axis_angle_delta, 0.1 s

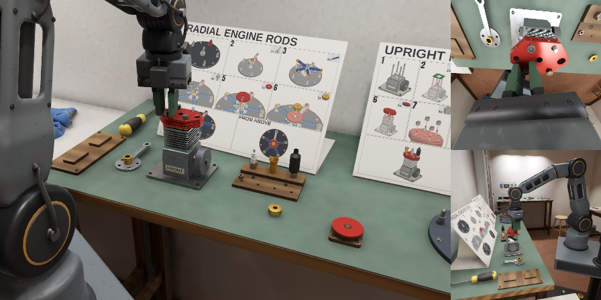R 412 197 160, 0 0 -100, 68 -73 0, 15. Base. Camera -5 -469 488, 57 66 -48, 76 -65 2

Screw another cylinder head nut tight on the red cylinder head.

position: 0.0 0.0 0.1; rotation: 0.00 0.00 1.00 6.5
base: 0.0 0.0 0.0
